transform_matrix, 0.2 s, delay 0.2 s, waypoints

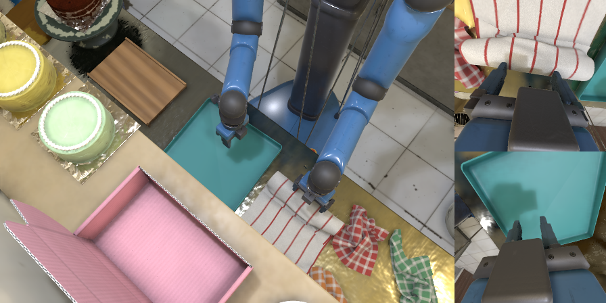R 419 -75 931, 7 -2 -100, 98 -20 7, 40. L 450 226 890, 5 -1 -100, -17 -98 0, 94. Base. Camera 770 198 2078, -25 -22 -94, -53 85 -5
right matrix: 0.200 0.977 0.070 0.419 0.980 -0.199 -0.016 -0.075 -0.002 0.072 -0.997 0.931; gripper: 0.040
left matrix: 0.983 -0.174 0.050 0.450 -0.174 -0.985 -0.010 0.226 0.051 0.001 -0.999 0.890; gripper: 0.094
base: 0.000 0.000 0.000

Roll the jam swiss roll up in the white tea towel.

right matrix: 0.192 0.979 0.062 0.422 0.981 -0.192 -0.011 -0.075 0.001 0.063 -0.998 0.929
left matrix: 0.984 -0.174 0.044 0.452 -0.173 -0.985 -0.014 0.226 0.046 0.006 -0.999 0.888
